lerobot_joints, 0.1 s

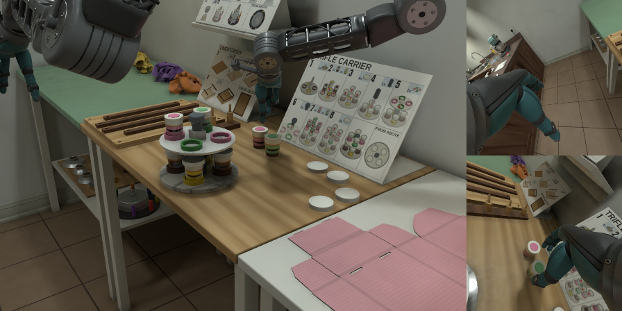R joints -27 24 -10 107 -22 -76 95, 306 -379 131, 0 0 -100, 35 -94 0, 68, tips 16 5 124, 23 88 126, 6 88 125, -10 40 66. L joints 28 15 -32 82 9 -66 31, 632 148 282, 0 0 -100, -100 0 0, 96, tips 15 12 123, 21 -106 124, 4 -106 125, -13 -107 122. Torso joints 768. Base. Camera -246 750 551, 46 -79 -40, -87 -50 -1
{"right_j1.pos": -26.8, "right_j2.pos": 23.6, "right_j3.pos": -10.1, "right_j4.pos": 107.1, "right_j5.pos": -21.6, "right_j6.pos": -76.0, "right_j7.pos": 95.2, "right_grip.pos": 71, "right_thumb_x.pos": 15.5, "right_thumb_y.pos": 4.8, "right_thumb_z.pos": 124.3, "right_index_x.pos": 23.4, "right_index_y.pos": 88.0, "right_index_z.pos": 125.7, "right_middle_x.pos": 6.2, "right_middle_y.pos": 88.0, "right_middle_z.pos": 125.3, "right_ring_x.pos": -9.9, "right_ring_y.pos": 40.3, "right_ring_z.pos": 65.8, "left_j1.pos": 27.9, "left_j2.pos": 15.2, "left_j3.pos": -32.1, "left_j4.pos": 81.5, "left_j5.pos": 8.6, "left_j6.pos": -65.9, "left_j7.pos": 30.9, "left_grip.pos": 100, "left_thumb_x.pos": 15.0, "left_thumb_y.pos": 12.0, "left_thumb_z.pos": 123.1, "left_index_x.pos": 21.1, "left_index_y.pos": -105.6, "left_index_z.pos": 124.2, "left_middle_x.pos": 4.0, "left_middle_y.pos": -106.2, "left_middle_z.pos": 125.3, "left_ring_x.pos": -12.6, "left_ring_y.pos": -106.9, "left_ring_z.pos": 121.5, "t1.pos": 768.4, "forward.pos": 0.0, "left.pos": 0.0, "turn_left.pos": 0.0}

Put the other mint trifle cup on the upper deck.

{"right_j1.pos": -25.6, "right_j2.pos": 21.2, "right_j3.pos": -9.1, "right_j4.pos": 101.6, "right_j5.pos": -23.2, "right_j6.pos": -76.5, "right_j7.pos": 100.8, "right_grip.pos": 71, "right_thumb_x.pos": 15.6, "right_thumb_y.pos": 4.9, "right_thumb_z.pos": 124.3, "right_index_x.pos": 23.3, "right_index_y.pos": 87.8, "right_index_z.pos": 125.7, "right_middle_x.pos": 6.2, "right_middle_y.pos": 88.9, "right_middle_z.pos": 125.3, "right_ring_x.pos": -9.9, "right_ring_y.pos": 40.3, "right_ring_z.pos": 65.9, "left_j1.pos": 27.9, "left_j2.pos": 15.2, "left_j3.pos": -32.1, "left_j4.pos": 81.6, "left_j5.pos": 8.5, "left_j6.pos": -66.0, "left_j7.pos": 31.0, "left_grip.pos": 100, "left_thumb_x.pos": 15.0, "left_thumb_y.pos": 11.9, "left_thumb_z.pos": 123.1, "left_index_x.pos": 21.1, "left_index_y.pos": -105.6, "left_index_z.pos": 124.2, "left_middle_x.pos": 4.0, "left_middle_y.pos": -106.2, "left_middle_z.pos": 125.3, "left_ring_x.pos": -12.6, "left_ring_y.pos": -106.9, "left_ring_z.pos": 121.5, "t1.pos": 768.1, "forward.pos": -0.1, "left.pos": 0.0, "turn_left.pos": 0.0}
